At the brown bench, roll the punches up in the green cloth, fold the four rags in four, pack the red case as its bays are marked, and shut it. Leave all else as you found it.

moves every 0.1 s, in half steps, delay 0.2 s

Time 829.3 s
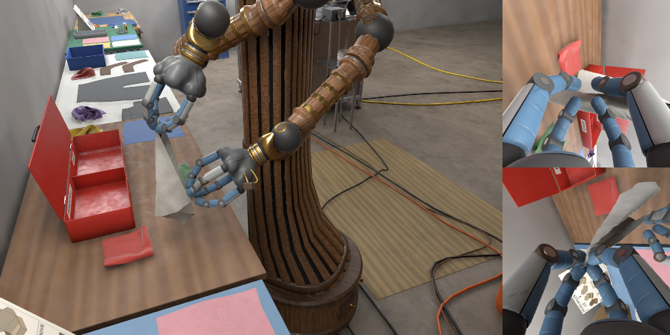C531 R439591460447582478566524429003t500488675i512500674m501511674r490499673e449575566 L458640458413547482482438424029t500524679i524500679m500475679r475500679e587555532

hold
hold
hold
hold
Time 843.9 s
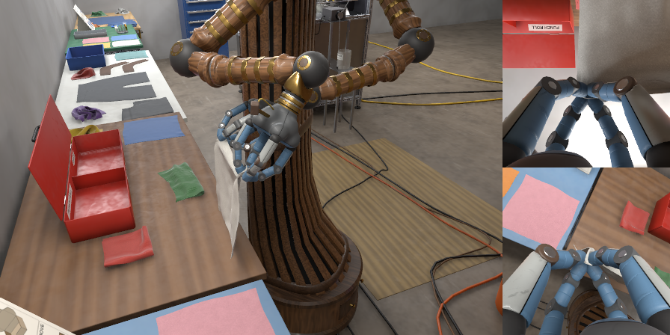C531 R494615439446578470488528595004t500487675i512503674m500511675r490500673e451567526 L476616491411529464546568443002t500513676i511503674m499490674r488501675e630571560

Rt500508495i487497493r510500494 Lt500492495
Rm500487492
hold
hold
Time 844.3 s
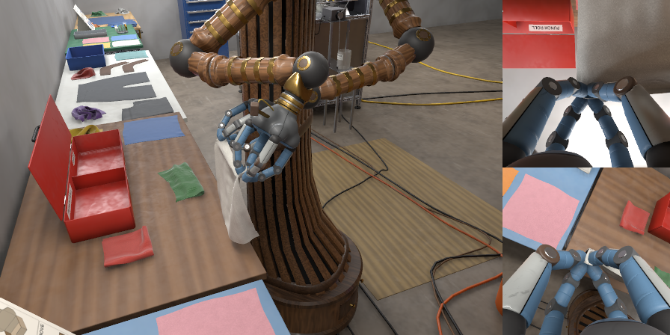C531 R493615439446578470488528595004t500488676i512503674m499512675r490500673e451567526 L475616491411529464546568442003t500513676i510502674m498490674r488501675e630571559

hold
hold
hold
hold
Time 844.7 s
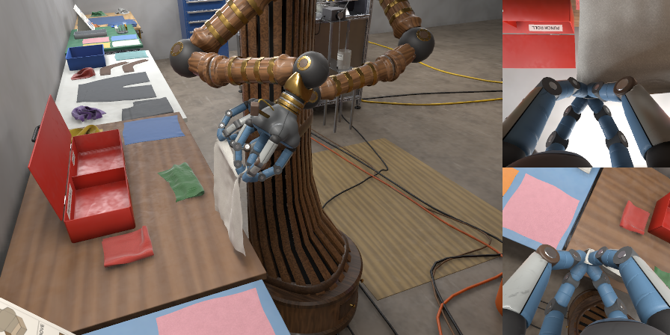C531 R493615439446578470488528595004t500488676i511503675m499512675r490500673e451567526 L475616491411529464546568442003t500513676i510502674m498490674r488501675e630571559

hold
hold
hold
hold
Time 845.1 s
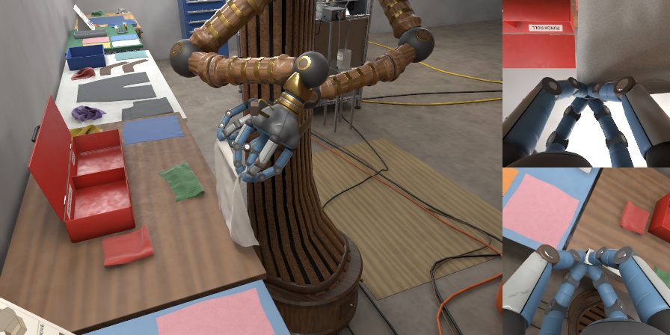C531 R493615439446578470488528595004t500488676i511503675m499512675r490500673e451567526 L475616491411529464546568442003t500513676i510502674m498490674r488501675e630571559

hold
hold
hold
hold
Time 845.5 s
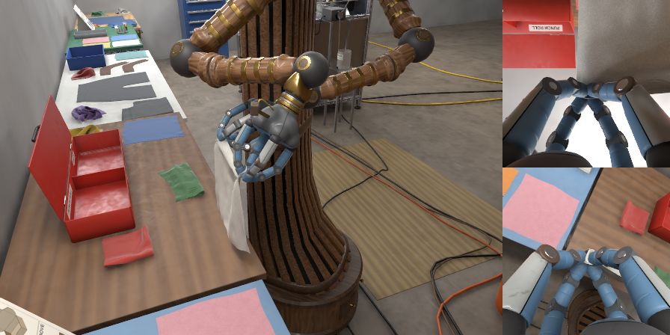C531 R493615439446578470488528595004t500488676i511503675m499512675r490500673e451567526 L475616491411529464546568442003t500513676i510502674m498490674r488501675e630571559

hold
hold
hold
hold
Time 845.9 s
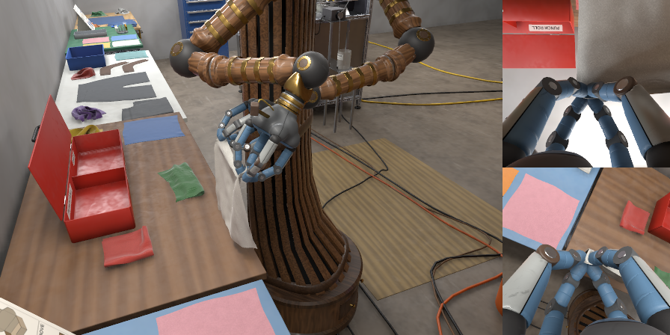C531 R493615439446578470488528595004t500488676i511503675m499512675r490500673e451567526 L475616491411529464546568442003t500513676i510502674m498490674r488501675e630571559

hold
hold
hold
hold
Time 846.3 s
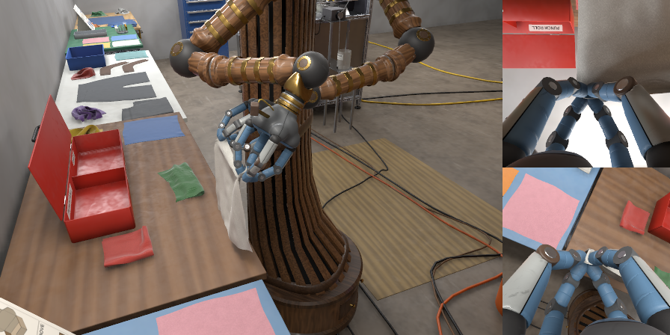C531 R493615439446578470488528595004t500488676i511503675m499512675r490500673e451567526 L475616491411529464546568442003t500513676i510502674m498490674r488501675e630571559

hold
hold
hold
hold
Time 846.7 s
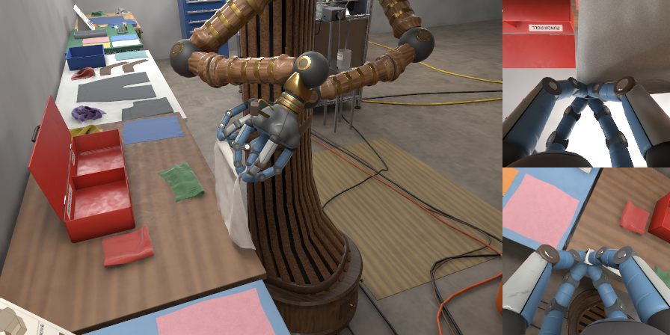C531 R493615439446578470488528595004t500488676i511503675m499512675r490500673e451567526 L475616491411529464546568442003t500513676i510502674m498490674r488501675e630571559

hold
hold
hold
hold
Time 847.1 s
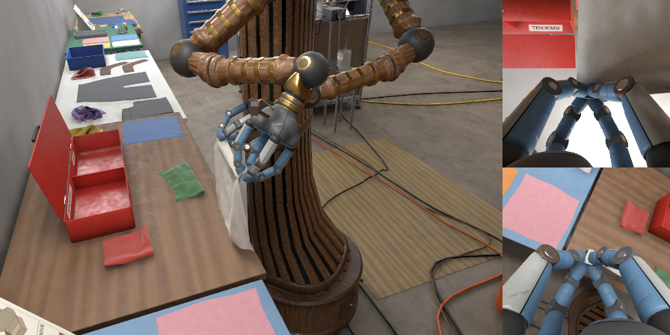C531 R493615439446578470488528595004t500488676i511503675m499512675r490500673e451567526 L475616491411529464546568442003t500513676i510502674m498490674r488501675e630571559

hold
R494506500499498497500 L495508507
R489516500500498496500 L493518506
R485520501502500494500 L492522505
R485520501502500494500 L490522505
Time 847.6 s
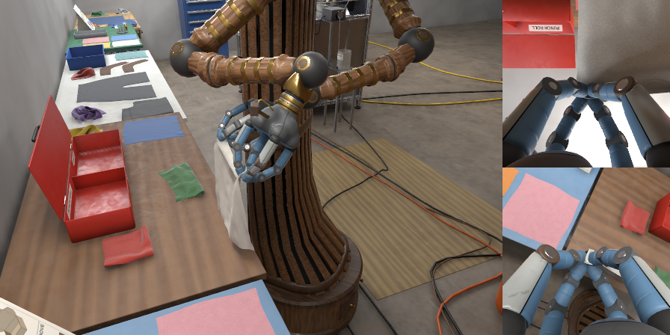C531 R493615439446579470488528595004t500488676i511503675m499512675r490500673e451566527 L475616491411529464546568442003t500513676i510502674m498490674r488501675e629571559

R482522497502500494500 L486524503499500497500
R479524494503500493500 L481524499500500496500
R477524493504500491500 L479526499501500496500
R478522492504500491500 L479524499501500496500
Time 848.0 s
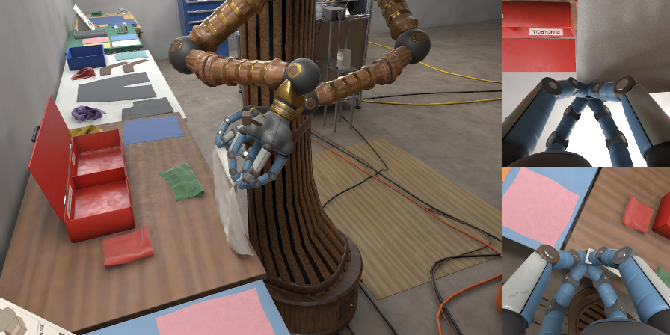C531 R490621439449581472489527596004t500488676i511503675m499511675r490500673e450565530 L473622490412530464546567442003t500513676i510502674m498490674r488501675e626572559

R478522492504500491500 L482524497502500494500
R478524492502500490500e500498517 L479524499
R475524493502500490500e500498517 L478526496500500496500
R473524492504500489500e500496513 L474526497500500494500
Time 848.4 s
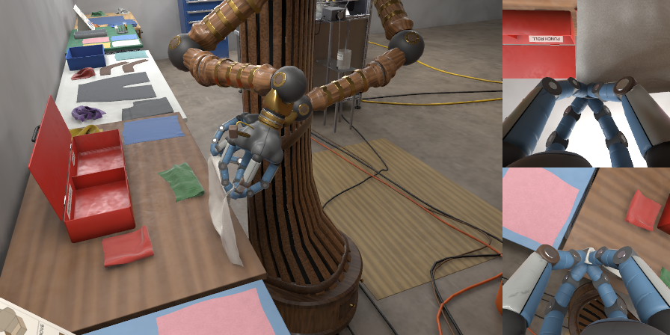C531 R485627437454585475491524597004t500488676i511503674m499511675r490500673e449564533 L469627489413533465548567443003t500513676i510502674m498490674r488501675e621572557

R470524489504500489500e498496510 L472526496502500494500
R470526489504500489500e498496506 L472526494502500494500m502511493
R472526489504498491500e497496503 L472526494502500494500
R472524489504498491500e497494503 L472526494500500494500
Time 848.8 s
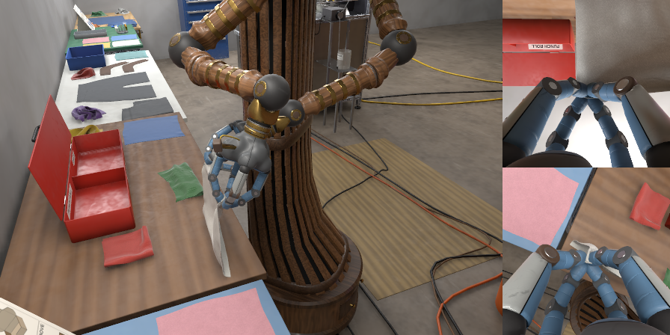C531 R480633435460589478493521598004t500488676i511503674m499511675r490500673e449564537 L464633487414536465550566444003t500513676i510502674m498490674r488501675e613571555

R472524489504500489500e497496501 L474526497500500494500
R471524491504500489500e499496497 L474524497502500494500
R472524489504500491500e500498496 L472524496502500494500
R472524489504500491500e500500494 L472524494502500494500
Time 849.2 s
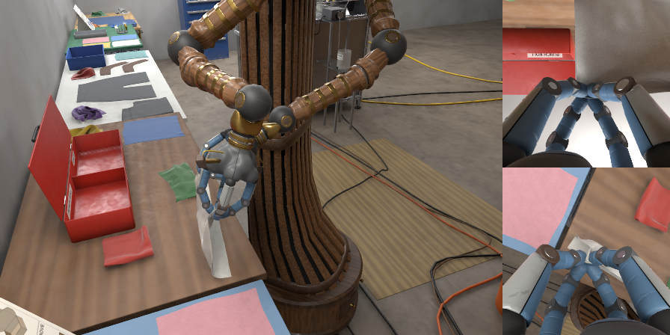C531 R474639433467593482494517598004t500488676i511503674m499511675r490500673e449563538 L459640485415541466553565445003t500513676i510502674m498490674r488501675e605570552

R472526489504500491500 L474526495502500494500
R472526489503500493500 L474526495501500492500
R474524490502500494500 L474526497501500492500
R476524491502500494500 L474526497503500493500
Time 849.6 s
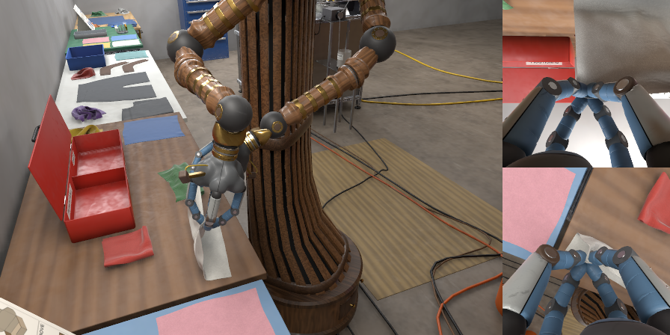C531 R468645431474595486495513599004t500488676i511503674m499511675r490500673e448562537 L453646483417544467555564446002t500513676i510502674m498490674r488501675e595567549

R476526491501500492500 L474524495503500493500
R474526490501500492500 L472524494501500492500
R474526488502500494500 L472524494501500492500
R474526488502500494500 L474526497503500493500
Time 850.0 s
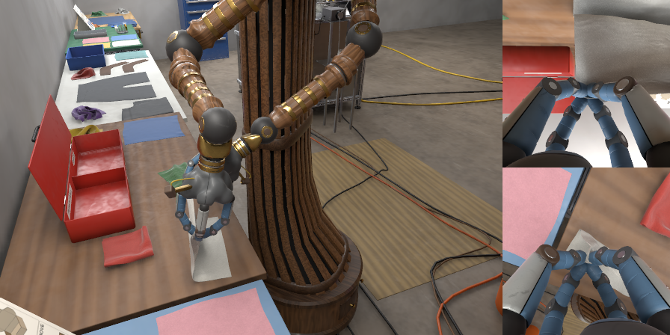C531 R463651429477597488496511599004t500488676i511503674m499511675r490500673e448562535 L448652481419549468558562447002t500513675i510502674m498490674r488501675e583562546

R474524490502498494500e504506482 L474524495503500493500
R478522492502500494500 L476520495503500493500
R488514493 L484508498
hold
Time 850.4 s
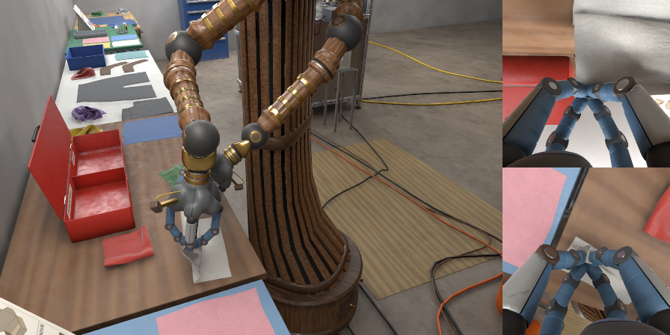C531 R457657427482598491496509600004t500488676i511503674m499511675r490500673e448562533 L443658480422554469561560449002t500512675i510502674m498490674r488501675e566556546

R504496500498498499500 L500494506498500499500
L502494505
hold
hold
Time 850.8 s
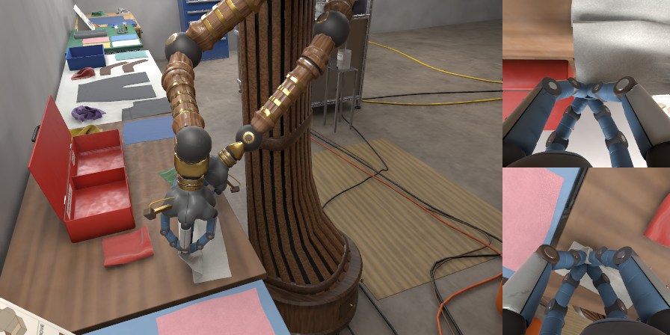C531 R454660426485598492496508600004t500488676i511503674m499511675r490500673e448563532 L440661478423556469563559449002t500512675i510502674m498490674r488501675e560555548

hold
R502498501
hold
hold
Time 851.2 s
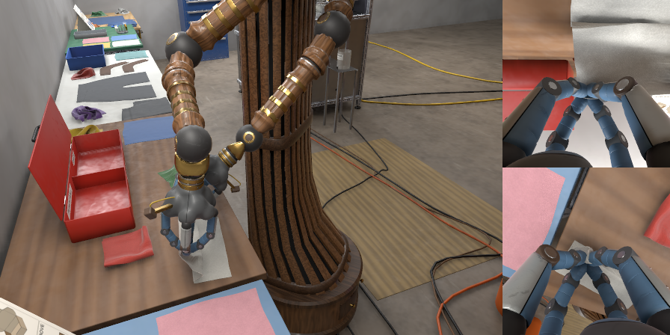C531 R454660426485598491496508600004t500488676i511503674m499511675r490500673e448563532 L440661478423556469563558449002t500512675i510502674m498490674r488501675e560555548

hold
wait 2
R498488499 L500488506
R496478499 L498478506499500502500
R494474498 L497472503499500504500
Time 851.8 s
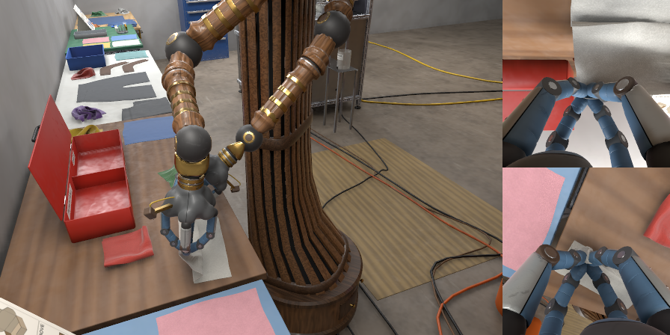C531 R454660426485598491496508600004t500488676i511503674m499511675r490499673e448563532 L440661478423556469563558449002t500512675i510502674m498490674r488501675e560555548

R494474500 L497474503
R494472500 L498474506
R494474500 L496474505499500504500
R494474500 L497474503499500504500
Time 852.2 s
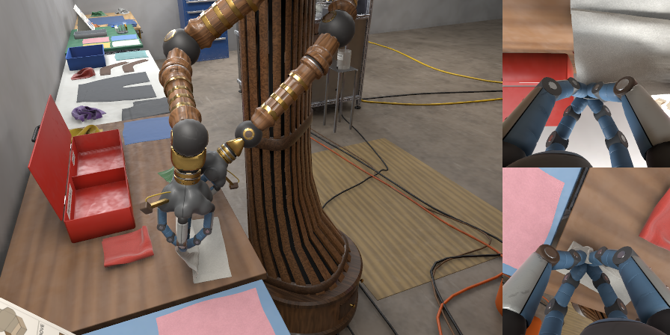C531 R452655426485598491496508600003t500488676i511503674m499511675r490499673e447560532 L439656478423555469563559449002t500512675i510502674m498490674r488501675e563554546

R496476500 L499476504
R498484499 L501482503
hold
hold
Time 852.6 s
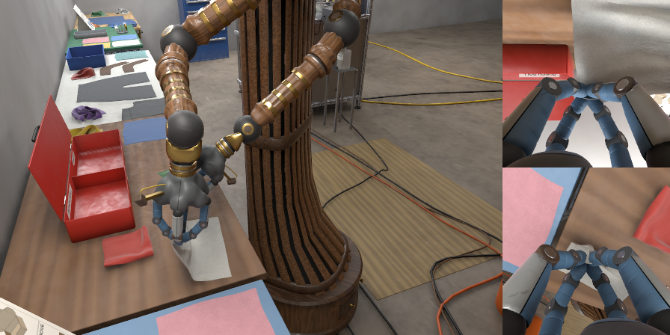C531 R451650426485598491496508600003t500488676i511503674m499511675r490499673e445557533 L438651478422554468562560449002t500512675i510502674m498490674r488501675e567553545

hold
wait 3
R509506504499500502500e508514496 L512508507
R517516506499500504500 L520516510
R521520508496500505500 L524520511
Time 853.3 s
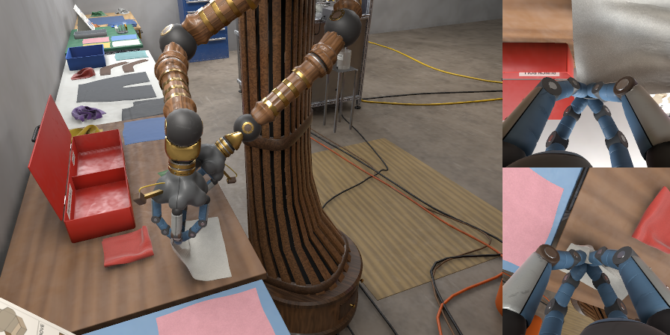C531 R450650426485598491496508600003t500488676i511503674m499511675r490499673e445557533 L438650478422554468562560448002t500512675i510502674m498490674r488501675e567553544

R519518507496500505500 L524518509499500502500
R523520507499500504500 L526518512
R525520507498500506500 L528518511500502500500
R525520507496500505500 L528518511
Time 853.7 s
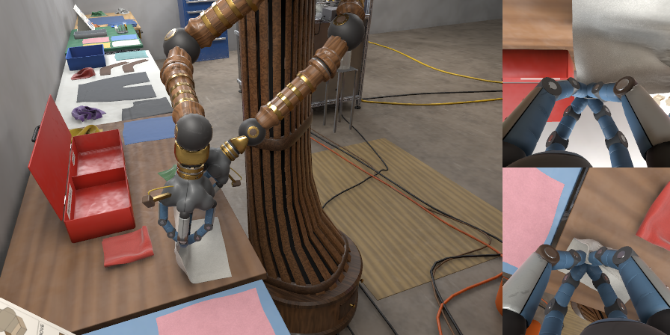C531 R454654427482598489496510599003t500488676i511503674m499511675r490499673e447561534 L442655479421553468561560448002t500512675i510502674m498490674r488501675e570557545

R523518507496500505500 L526518510
R525518507496500505500 L526518510500502500500
R527518508496500505500 L526518512
R525520507498500506500 L526520510
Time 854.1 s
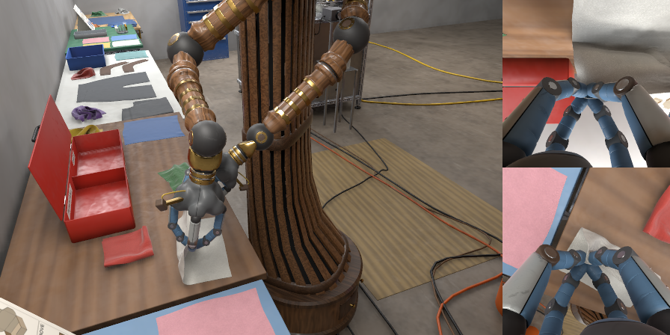C531 R458658428479597488496511599003t500488676i511503674m499511675r490499673e449564535 L447659480421553469561560448002t500512675i510502674m498490674r488501675e575559546

R523522507497500507500 L526522510501502498500
R525526507495500507500e520524499 L524522509501502496500
R525526507496498505500e520524499 L522522508501502496500
R525524507496498505500 L522524508
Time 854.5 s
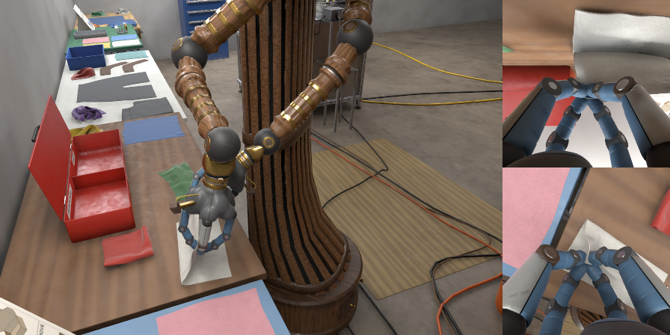C531 R463663429474596486495514599003t500488676i511503674m499511675r490499673e452567536 L453664482421554470560559447002t500512675i510502674m498490674r488501675e577561546

R521522506496500505500 L522522508501502496500
R516514504 L516512508
L507502505
hold
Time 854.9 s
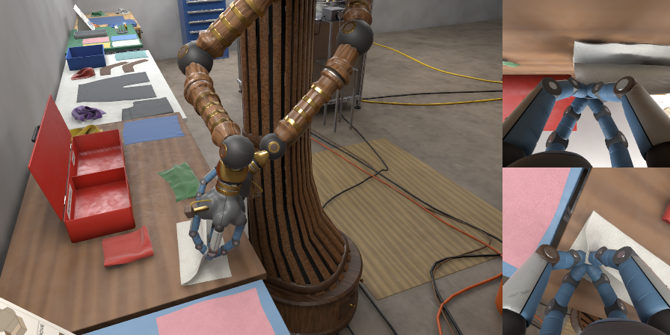C531 R468669431471594483494516599003t500488676i511503674m499511675r490499673e455572537 L457670483422556472561559447002t500512675i510502674m498490674r488501675e577561547

hold
R506508502499500504500 L506504507503502493500
R509518504498500506500 L514510507505504487500
R512522502496498505500 L519512507506504483500
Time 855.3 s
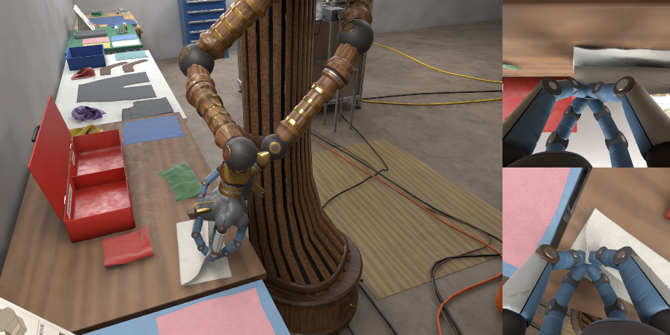C531 R469670431470594483494516599003t500488676i511503674m499511675r490499673e456572537 L458670483422556472561558447002t500512675i510502674m498490674r488501675e577561546

R513520500495498507500 L519514507507504481500
R512520502495500507500 L516514508504504482500
R511518504 L512512507504504484500
R509518504497500503500 L512512509505506487500
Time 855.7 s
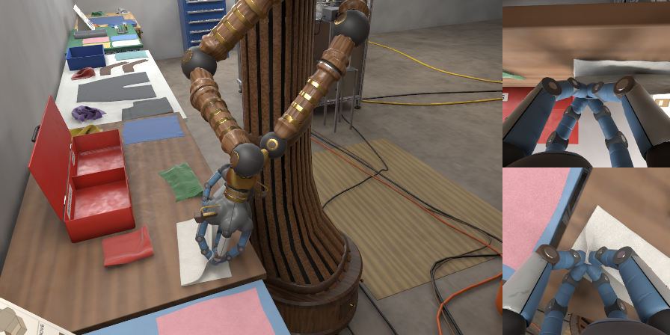C531 R471674431466592481493518598004t500488676i511503674m499511675r490499673e458575536 L462674484428566477566553447002t500512675i510502674m498490674r488501675e571552543

R509516504496500505500 L510508508505506487500e449476505
R506510502 L506504507
hold
R503498499 L502498505501500498500
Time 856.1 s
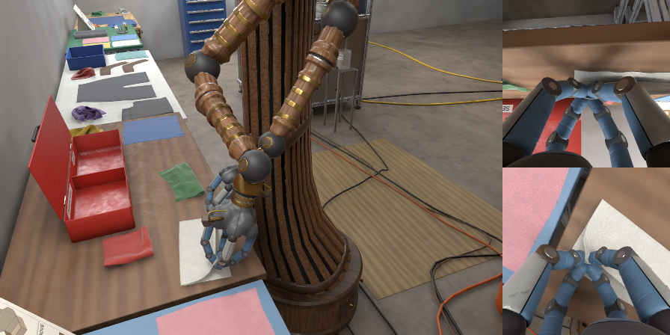C531 R473678432463591479493520598004t500488676i511503674m499511675r490499673e460577536 L464677484434573481569548446003t500512675i510502674m498490674r488501675e563546542

hold
hold
hold
hold
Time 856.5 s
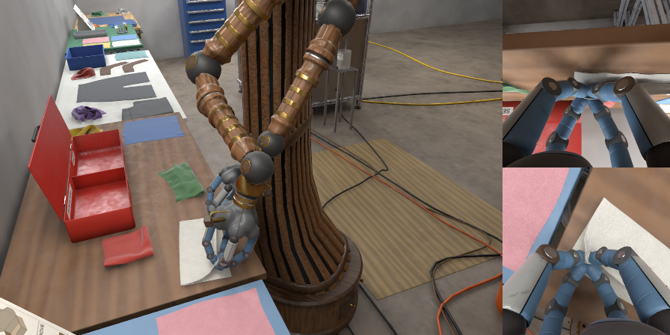C531 R474679432463590479493520598004t500488676i511503674m499511675r490499673e461577536 L465677484436574482570547446003t500512675i510502674m498490674r488501675e561545542

hold
R500496500 L502496507
Re503504497
R500496500t500507496i489497494m501489494r509501496 L502496505t500493496i491498494m502511493r513499492e506504502
R502496501t500506497i491497495m501491495r507501497 L504496508t500494497i492498496m502509495r512499494
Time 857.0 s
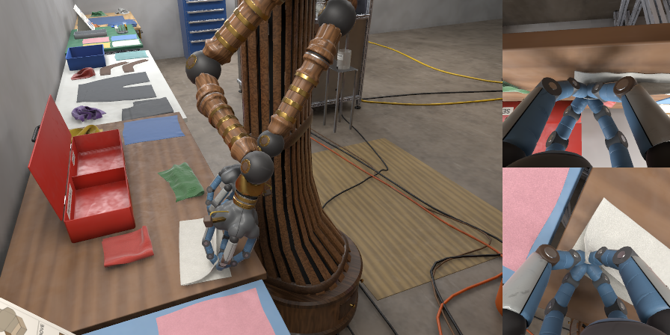C531 R473679432463590479493520598004t500488676i511503674m499511675r490499673e461577536 L464677484436575482570547446003t500512675i510502674m498490674r488501675e561545542

Rt500505497i492497496m501492495r506501497 Lr511499494
R500496500t500503498i496497497m501495497r503501498 L502496505t500497498i496498498m502505497r507499496
R500496500t500497500i504497501m501503501r495501502 L502496505t500504501i505498502m502496501r498499500
R500496500t500492502i510497503m501509503r489501504 L502494505t500509503i511498505m502489504r492499503
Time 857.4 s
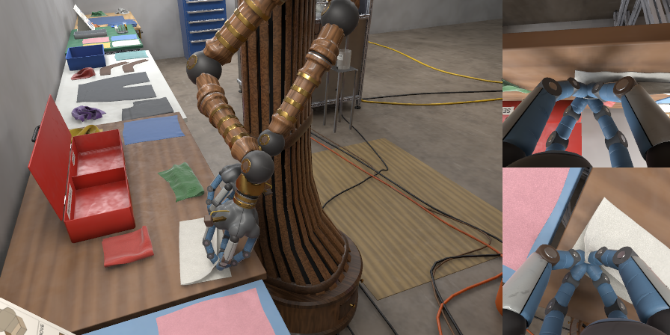C531 R474678432463590479493520598005t500487676i511503675m499512675r490499674e461578536 L465677485436575482570547446003t500513676i510502674m498490675r487501676e563545541

Ri509497504m501509503r490501504 Li511498505m502490504r492499503
R501496503t500491502i511498504m500510503r490500503 L504494501t500508502i511499503m501489503r490500503
R501494503t500496501i505500502m500505502r495500502 Lt500503501i505500501m500495501r495500501
R501496503502500501500t500495500i505500500m500506500r494500500 L503496503t500505500i505500500m500494500r494500500
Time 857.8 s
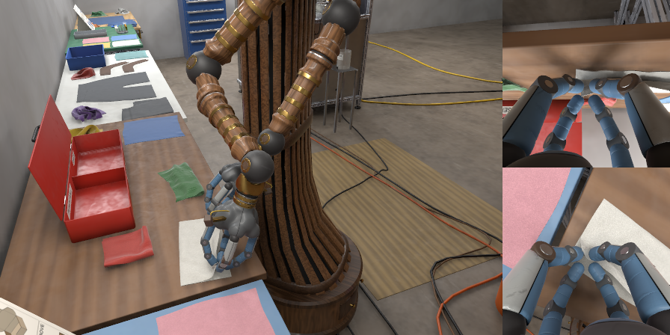C531 R474678432463590479493520598021t500479678i520500678m500520678r480500678e461578536 L465676485436575482570547446021t500521679i520500679m500480678r480500678e564545541

R501496503t500498500i502500499m500503500r497500500 L504496506t500502500i502500500m500498500r498500500
R505490504t500497500i503500500m500504500r496500500 L511494506t500503500i503500500m500496500r496500500
R509482505501500498500t500498500i503500500 L519490507t500502500m500498500
R512478507501500496500t500497500i503500500m500503500r497500500 L522490508t500503500i503500500m500497500r497500500
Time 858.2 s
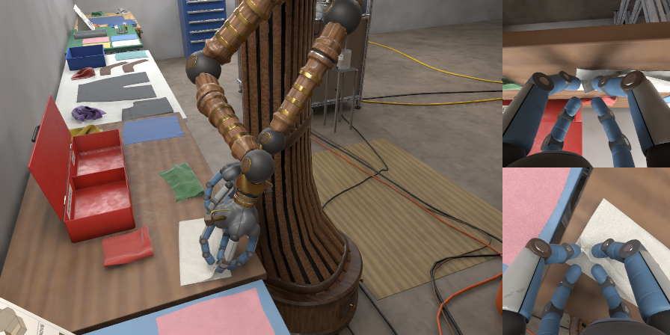C531 R474677432463591479493519598032t500474679i525500679m500526679r475500678e461578536 L465675485436575482570547446032t500526679i526500679m500474679r475500679e565544540

R513476505i503500500r497500500 L522490508
R511478504501500498500t500498500m500502500 L522490510t500502500i503500500m500498500r498500500
R509478505501502496500t500497500i503500500m500503500r497500500 L526488512t500502500i503500500m500498500r498500500
R499474508504508491500t500494500i506500500m500506500r494500500e500500506 L540476524501496498500t500506500i506500500m500494500r494500500
